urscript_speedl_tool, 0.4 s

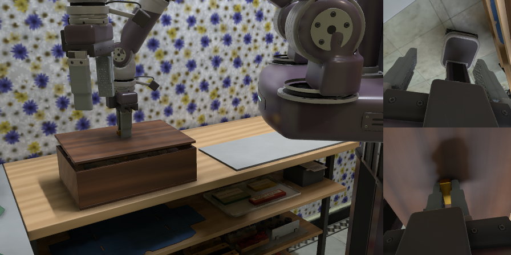R -194 335 1052, -3 100 1, -50 -3 87, 16. L -170 145 669, 0 100 0, 14 0 99, 94. Camera 484, 0 29 96, 100 1 0

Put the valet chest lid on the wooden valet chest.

speedl(in_tool([-0.006, -0.004, 0.026, 0.00, 0.00, 0.00]), a=5) # right
rq_move(254) # right
speedl(in_tool([0.000, 0.000, 0.000, 0.00, 0.00, 0.00]), a=5) # left
rq_move(0) # left
